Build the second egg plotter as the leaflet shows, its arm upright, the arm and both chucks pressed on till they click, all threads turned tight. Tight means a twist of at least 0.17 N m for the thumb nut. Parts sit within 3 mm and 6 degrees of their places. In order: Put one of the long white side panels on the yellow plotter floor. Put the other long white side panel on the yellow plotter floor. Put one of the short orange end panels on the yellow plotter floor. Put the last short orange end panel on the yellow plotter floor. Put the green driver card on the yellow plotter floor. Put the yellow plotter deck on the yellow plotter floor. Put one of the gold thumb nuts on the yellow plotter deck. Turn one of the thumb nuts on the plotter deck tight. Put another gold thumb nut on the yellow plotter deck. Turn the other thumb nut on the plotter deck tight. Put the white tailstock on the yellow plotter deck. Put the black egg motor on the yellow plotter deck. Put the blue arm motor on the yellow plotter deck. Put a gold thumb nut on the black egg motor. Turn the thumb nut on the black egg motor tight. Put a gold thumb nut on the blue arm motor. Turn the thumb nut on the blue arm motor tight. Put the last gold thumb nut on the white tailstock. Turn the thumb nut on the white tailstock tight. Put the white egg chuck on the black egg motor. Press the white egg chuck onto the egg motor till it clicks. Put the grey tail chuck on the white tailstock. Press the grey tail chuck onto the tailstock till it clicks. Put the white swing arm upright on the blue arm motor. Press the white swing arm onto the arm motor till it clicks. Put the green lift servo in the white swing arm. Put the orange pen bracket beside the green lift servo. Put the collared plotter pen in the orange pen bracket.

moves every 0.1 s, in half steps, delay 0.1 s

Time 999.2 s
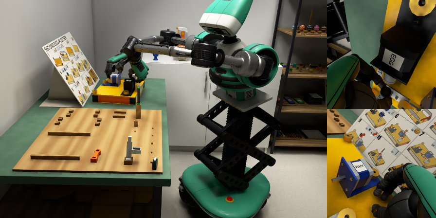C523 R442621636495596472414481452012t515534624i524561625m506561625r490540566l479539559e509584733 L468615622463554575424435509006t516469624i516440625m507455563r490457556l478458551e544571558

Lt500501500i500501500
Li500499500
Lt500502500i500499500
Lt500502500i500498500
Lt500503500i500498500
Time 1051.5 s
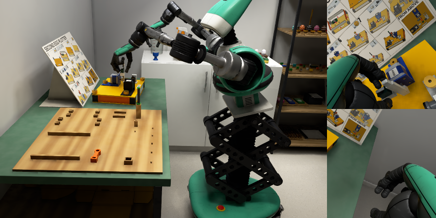C523 R490586682501600500402500517026t515526624i523567626m506567625r490541566l478539560e561570742 L456603614498600498600501493023t515472624i524434625m506433625r490460563l479461556e523560538

L498472496r500500502l500500502
L498462488
L498458470t500501500m500499500l501500502
L497464443e522490464
L498474415e531498443
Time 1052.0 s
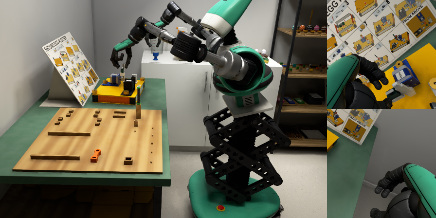C523 R490586682500600500402500517026t515526624i523567626m506567625r490541566l478539560e561569742 L455596612498600498600502493022t515472624i524434625m506435625r490460566l478461558e524559537

L498482394e538506430
L500490385502500499500e542516426
L499490383
L500496385
L499494383
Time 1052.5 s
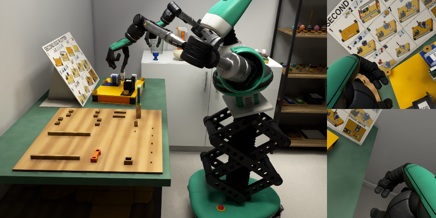C523 R490586682501600500402501517026t515526624i523567626m506567625r490541566l478539560e561570742 L454592586498600499600502493024t515473624i524434625m506434625r490460566l479461559e534561520

L501498382e548522445
L501502382e549518451
L500502385
L500506385
L499504383
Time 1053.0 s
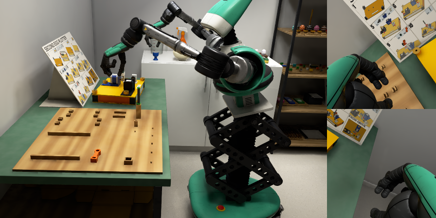C523 R490586682500600500402500517026t515526624i523567626m506567625r490541566l478539560e561570742 L454591557498600499600502493024t515473624i524434625m506434625r490460566l479461559e546566507

L501508382
L502508384
L502510384e531514481
L502512384e526510484
L500514385e521508489
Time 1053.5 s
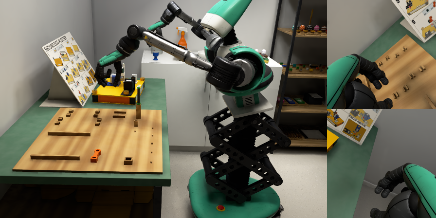C523 R490586682500600500402500517026t515526624i523567626m506567625r490541566l478539560e561570742 L453593528498600499600502493024t515473624i524434625m506434625r490460566l479461559e554572500

L500516385502500499500
L502520384
L500522385
L501526386
L500530389
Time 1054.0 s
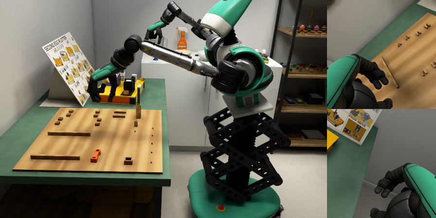C523 R490586682500600500402500517026t515526624i523567626m506567625r490541566l478539560e561570742 L453598498499600501600501493024t515473624i524434625m506434625r490460566l479461559e557575498

L501534391
L499544396
L499554403
L498558420
L499560439
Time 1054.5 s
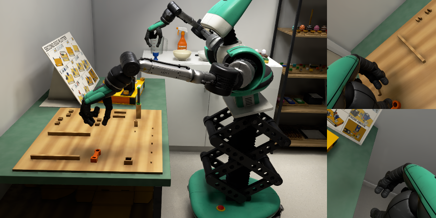C523 R490586682500600500402500517026t515526624i523567626m506567625r490541566l478539560e561570742 L452608472499600501600501493024t515473624i524434625m506434625r490460566l479461559e551578500

L498550462
L500534482
L499516494
L501506497
hold
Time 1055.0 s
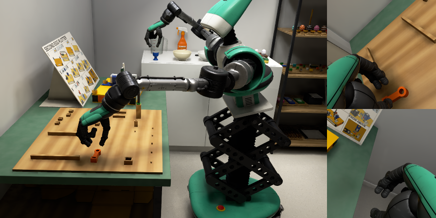C523 R490586682500600500402500517026t515526624i523567626m506567625r490541566l478539560e561570742 L452619462499600501600501493024t515473624i524434625m506434625r490460566l479461559e546581503

L500500500
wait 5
L498498501
hold
hold
hold
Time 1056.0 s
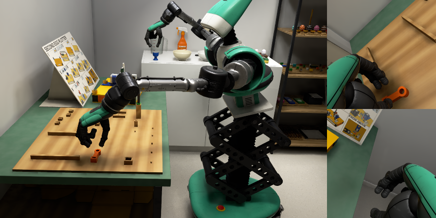C523 R490586682500600500402500517026t515526624i523567626m506567625r490541566l478539560e561570742 L451619462498600500600502493024t515473624i524434625m506434625r490460566l479461559e545581504

L503512501
L503528501500498500500
L502540499e511510492
L500542500
L500534500
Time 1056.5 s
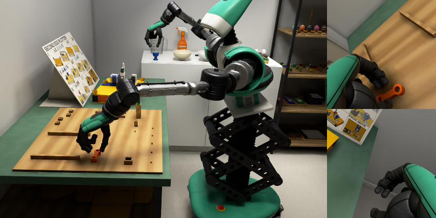C523 R490586682501600500402500517026t515526624i523567626m506567625r490541566l478539560e561570742 L452625462499600500600501494024t515473624i524434625m506434625r490460566l479461559e547583502

L501524502
hold
L502502499
hold
Lt500495500i500505500m500505500
hold
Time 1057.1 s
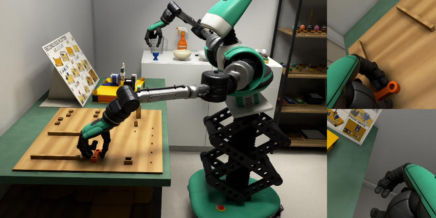C523 R490586682500600500402500517026t515526624i523567626m506567625r490541566l478539560e561570742 L452629463499600500600502494024t515473624i524434625m506434625r490460566l479461559e547585502

Li500505500m500505500
Lt500496500i500505500m500505500
Lt500496500i500505500m500505500
Lt500496500i500505500m500505500
Lt500501500i500506500m500505500
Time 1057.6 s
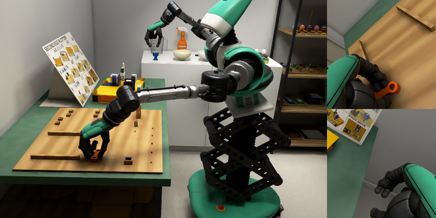C523 R490586682500600500402500517026t515526624i523567626m506567625r490541566l478539560e561570742 L452629463499600500600501494011t515467624i524442626m506441626r490460566l479461559e547585502

Lt500495499i500502499m500502499
Lt501489496i499504498m500504497r500500497l500499498
Lt502482494i499504497m500504496l501500497
L500498500t502484495m500505497r500500497
L500494500i498507497m500507497r500500497l501499498
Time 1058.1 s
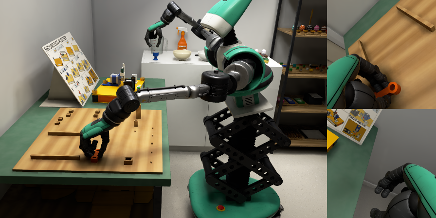C523 R490586682501600500402500517026t515526624i523567626m506567625r490541566l478539560e561570742 L452629463499600500600501494008t515465624i524443625m506443625r490460564l479461557e547585502

L500486500t501487496r500500497l500500498
L500476500m499508497l500500498
L500472500r500500497l500500498
L501474502
L501480502r500499497l500499498
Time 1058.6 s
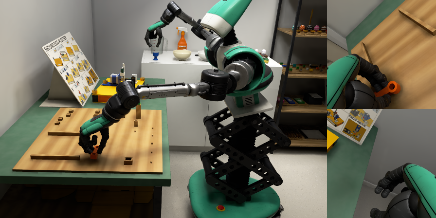C523 R490586682500600500402500517026t515526624i523567626m506567625r490541566l478539560e561570742 L452625462498600500600502494007t515465624i523443625m506443625r490460560l479460554e547583502

hold
hold
Li499508498m500507497r500499498l500499499
hold
L500498500
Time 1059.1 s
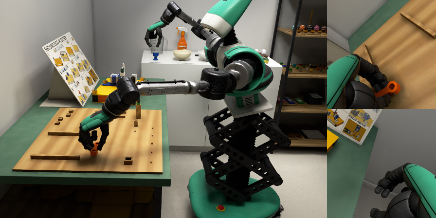C523 R490586682501600500402500517026t515526624i523567626m506567625r490541566l478539560e561570742 L452623463498600500600502494007t515465624i523443625m506443625r490459557l478459552e547582502

L501488502500504500500r500498499l500499499
L502474508500508500500
L501450524500514500500
L505434543500522500500
L505428565500528500500
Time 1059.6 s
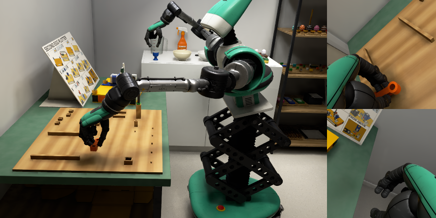C523 R490586682501600500402501517026t515526624i523567626m506567625r490541566l478539560e561570742 L452618464499600500599501489007t515465624i524443626m506443625r490457556l478458551e546581503

L506434580500530500500
L507442594502532499500e527482490
L506452601502532499500
L507460607502530499500
L506464610502530499500
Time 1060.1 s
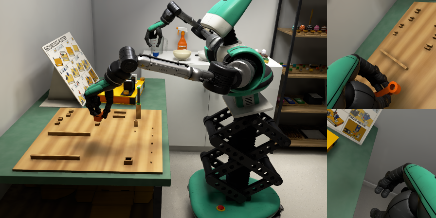C523 R490586682501600500402500517026t515526624i523567626m506567625r490541566l478539560e561570742 L454602485498600500593502464007t515465624i524443626m506443625r490457556l478458551e552576500

L506468610502530499500
L506474610502530499500
L507478612502530499500e495490503
L507480612502528499500e492488506
L505478613500528500500e485488510
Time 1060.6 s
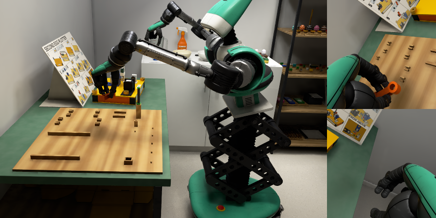C523 R490586682501600500402501517026t515526624i523567626m506567625r490541566l478539560e561570742 L456595512499600500581501441007t515465624i524443626m506443625r490457556l478458551e552575500

L505482613500528500500e480492513
L505484613502530499500e474490516
L505486613502530499500e472490519
L505488613502528499500e469490523
L505488613501528502500e466490525
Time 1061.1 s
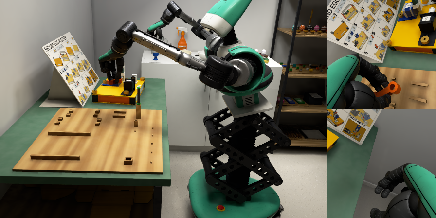C523 R490586682501600500402500517026t515526624i523567626m506567625r490541566l478539560e561570742 L458591540499600500564501423007t515465624i524443626m506443625r490457556l478458551e547572504

L506490614501528502500e464490530
L506492614500528500500e460490535
L506492614502528499500e457486539
L505496613500530500500
L504496611500530500500
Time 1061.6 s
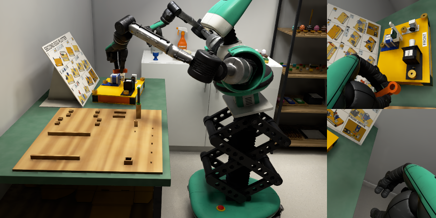C523 R490586682500600500402500517026t515526624i523567626m506567625r490541566l478539560e561569742 L459589569499600500543501410007t515465624i524443626m506443625r490457556l478458551e538569512

L505494613501530502500
L506498614503532501500e454490563
L505500613501532502500
L505502608500534500500
L505508604500534500500
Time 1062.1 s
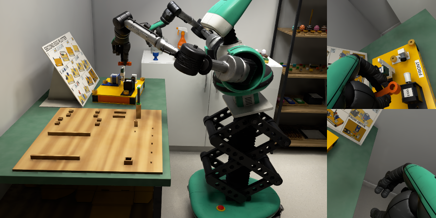C523 R490585682500600500402500517026t515526624i523567626m506567625r490541566l478539560e561569742 L461588598499600501517501401007t515465624i524443626m506443625r490457556l478458551e526567527

L502506589500534500500
L503508569501530502500
L503506544501522502500e485496544
L503506523501514502500
L502502508500508500500
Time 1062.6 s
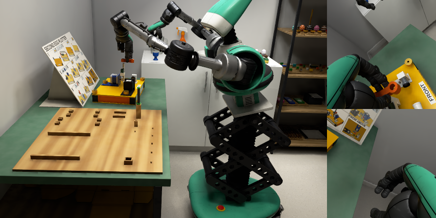C523 R490586682500600500402500517026t515526624i523567626m506567625r490541566l478539560e561569742 L462590618499600501490501400007t515465624i524443626m506443625r490457556l478458551e518568544

hold
hold
L500500500
hold
L500500500502498499500
L500502500501496497500
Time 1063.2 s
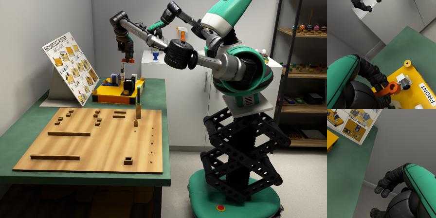C523 R490586682500600500402500517026t515526624i523567626m506567625r490541566l478539560e561569742 L462590619499600501486501401007t515465624i524443626m506443625r490457556l478458551e518568546

L500506500501496497500
L498510501501496497500
L500510500
L500510500
hold
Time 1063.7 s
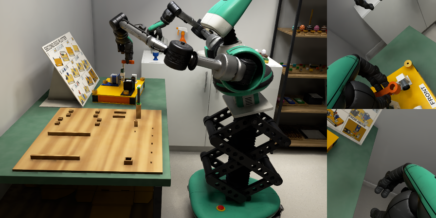C523 R490586682501600500402500517026t515526624i523567626m506567625r490541566l478539560e561569742 L462592619501600502489502401007t515465624i524443626m506443625r490457556l478458551e518569545

hold
hold
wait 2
L502500499
hold
hold
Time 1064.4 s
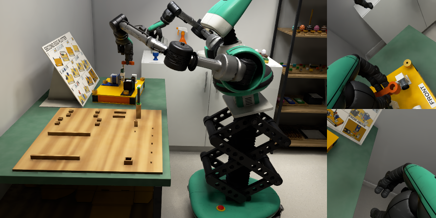C523 R490586682501600500402500517026t515526624i523567626m506567625r490541566l478539560e561569742 L462593619501600502490502401007t515465624i524443626m506443625r490457556l478458551e518569545

hold
L503506501
L503510501
L500514500499500498500
L500514500
Lt502486495m499506497
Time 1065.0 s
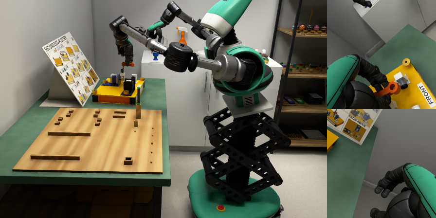C523 R490586682501600500402500517026t515526624i523567626m506567625r490541566l478539560e561569742 L462595619502600501490502401007t515465624i524443626m506443625r490457556l478458551e518570544

hold
L502500499
hold
hold
Lt501493498i499504499m500503499
